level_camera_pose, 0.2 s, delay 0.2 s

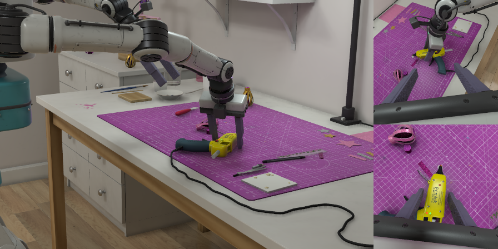R 127 539 1755, 14 91 39, 94 1 -34, 64. L -50 350 1762, 60 77 -21, -33 0 -94, 96. Camera 1310, 0 27 96, 100 -1 0
R532635689514591539594501466064 L488587691560577479467500406096

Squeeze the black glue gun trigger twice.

R532634689514591540594500466078
